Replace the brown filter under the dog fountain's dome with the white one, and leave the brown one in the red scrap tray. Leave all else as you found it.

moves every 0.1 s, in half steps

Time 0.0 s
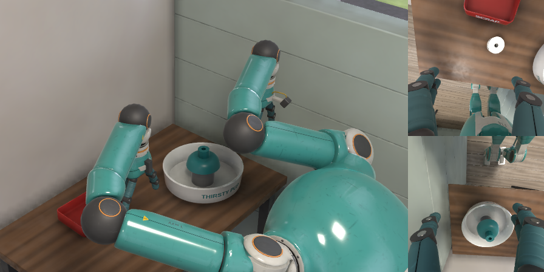C533 R542752643500600500448500415126t500425646i512574647m488574647e525708571 L464763579500600500554500584126t500575645i512426647m488426647e454718506

hold
B501501494
B503503480
B505506463
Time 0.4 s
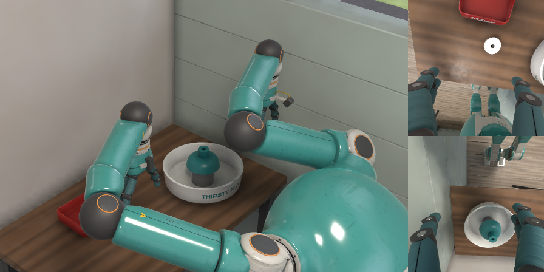C533 R546752644500600500444500417126t500425646i512574647m488574647e525708572 L464763584500600500557500582126t500575645i512426647m488426647e452718509

B507509449
B509510441
B509510442
B507509450
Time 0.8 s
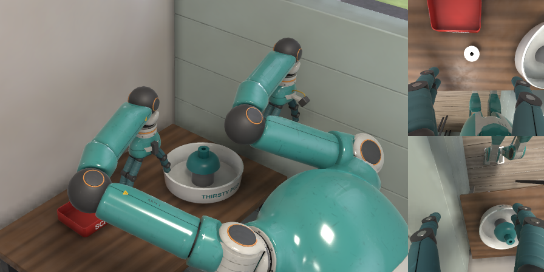C533 R558752647500600500431500428126t500425646i512574647m488574647e526708579 L468764602500600500570500571126t500575645i512426647m488426647e444718529

B505506465
B502502483
hold
hold
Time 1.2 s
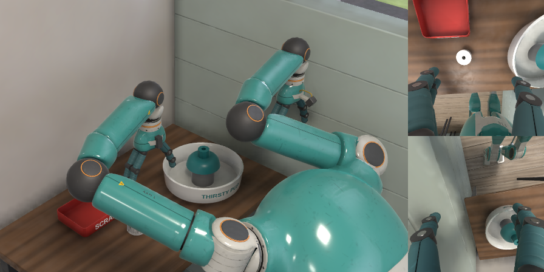C533 R562752648500600500428500431126t500425646i512574647m488574647e527708582 L470763606500600500574500568126t500575645i512426647m488426647e442718538

hold
hold
hold
hold
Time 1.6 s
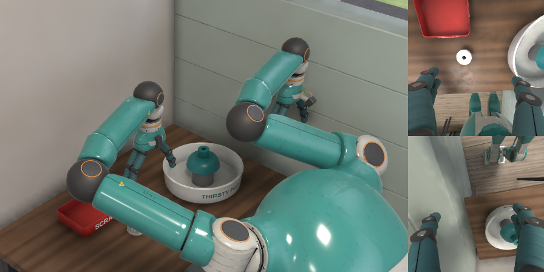C533 R562752648500600500428500431126t500425646i512574647m488574647e527708582 L470763606500600500573500568126t500575645i512426647m488426647e442718538

R485502501500506500500t500502500i500498500m500498500 L489488500t500497500i500503500m500503500
R467506502500514500500t500511500i500489500m500489500 L478476502t500489500i500511500m500511500
R445508505500522500500t500512500i500488500m500488500 L475472503t500488500i500512500m500512500
R430510505500528500500t500510499i500489499m500489499e497516480 L478476502t500490500i500511500m500511500
